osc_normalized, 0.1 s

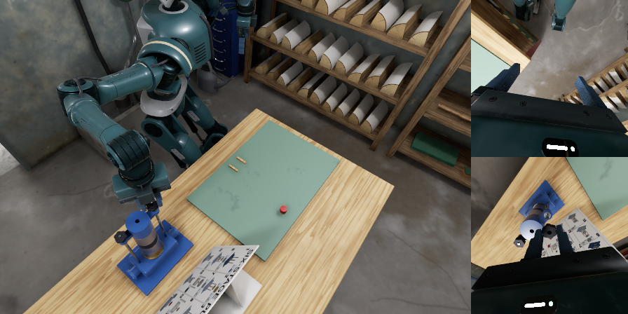R 158 -688 299, 0 0 -100, 86 51 0, 28. L 271 98 273, 0 0 -100, 0 100 0, 110. Base. Camera 401 -994 937, -8 60 -79, 99 16 2

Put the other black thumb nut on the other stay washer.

[-0.016, 0.023, -0.027, 0.000, 0.000, 0.000, 1.00, 0.000, 0.000, 0.000, 0.000, 0.000, 0.000, -1.00, 0.000, 0.000, 0.000]
